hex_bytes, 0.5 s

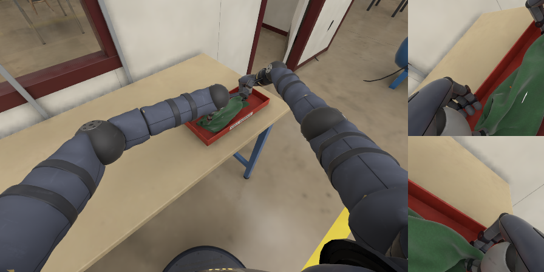R 182 560 677, -4 100 6, -56 -7 83, 0, tips 16 34 125, 23 49 125, 5 49 127, -12 47 121, -28 88 110. L 10 524 518, -3 100 6, 33 7 -94, 29, tips 15 -25 124, 21 -69 125, 4 -69 125, -12 -70 121, -28 -71 109. Base. Camera 586, 0 79 62, 100 0 0

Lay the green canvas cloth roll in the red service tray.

800800800800800800FFF80080080080080080080080080080080080080080080083D8107E2800800800B2F800800800800800800800800800800800800800800800800800800
